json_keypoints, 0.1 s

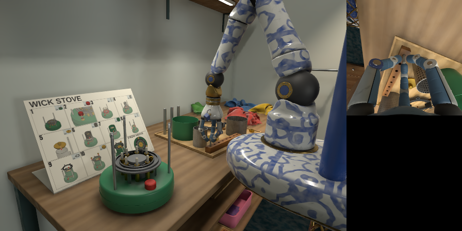R 361 -56 71, 1 0 -100, 97 -25 0, 13, tips 0 -15 146, 13 7 147, -12 7 147. Base. Camera -51 717 394, 60 -76 -25, -78 -63 1
{"arm": {"points": [360.3, -56.0, 191.2, 345.2, -51.5, 71.1, 376.9, -59.7, 71.3], "thumb": [0.0, -15.0, 146.5], "index": [12.5, 6.9, 146.9], "middle": [-11.9, 6.9, 147.0]}, "base": [0.0, 0.0, 0.000]}

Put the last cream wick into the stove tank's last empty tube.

{"arm": {"points": [359.8, -56.8, 188.0, 349.7, -53.6, 68.0, 371.7, -59.3, 68.1], "thumb": [0.0, -9.9, 146.5], "index": [7.5, 3.9, 146.9], "middle": [-6.9, 3.8, 147.0]}}
